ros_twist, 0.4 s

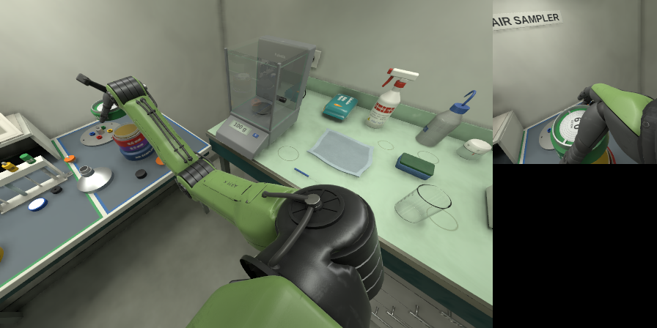R 801 -156 212, 61 48 -63, 71 -69 16, 96, tips 10 -15 121, 21 116 118, 3 106 123, -13 102 120. Base. Camera 101 -60 517, 42 -50 -76, -76 -65 0

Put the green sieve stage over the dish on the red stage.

twist: {linear: {x: -0.001, y: 0.004, z: 0.000}, angular: {x: 0.00, y: 0.00, z: 0.00}}
gripper: {position: 0.096}
thumb: {thumb_x: 0.000, thumb_y: 0.000, thumb_z: 0.000}
index: {index_x: 0.000, index_y: 0.000, index_z: 0.000}
middle: {middle_x: 0.000, middle_y: 0.000, middle_z: 0.000}
ring: {ring_x: 0.000, ring_y: 0.000, ring_z: 0.000}
cmd_vel: {linear: {x: -0.001, y: 0.000}, angular: {z: 0.005}}
